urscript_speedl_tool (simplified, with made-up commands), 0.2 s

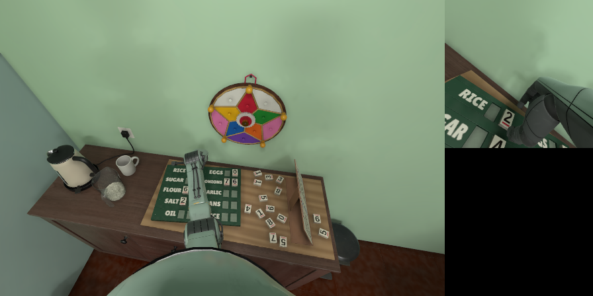R -132 891 647, -2 100 2, 10 -2 99, 29, tips 20 23 149, 20 90 150, 8 52 89, -13 49 79. Base. Head -16 49. Camera 968, 0 75 66, 100 0 0

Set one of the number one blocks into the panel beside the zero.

speedl(in_tool([-0.151, -0.028, -0.041, -0.02, 0.34, 0.66]), a=5)
rq_move(190)
set_thumb([0.000, 0.000, 0.000])
set_index([0.000, 0.000, 0.000])
set_middle([0.000, 0.000, 0.000])
set_ring([0.000, 0.000, 0.000])
set_base([0.000, 0.000, 0.00])
set_head([0.00, 0.00])
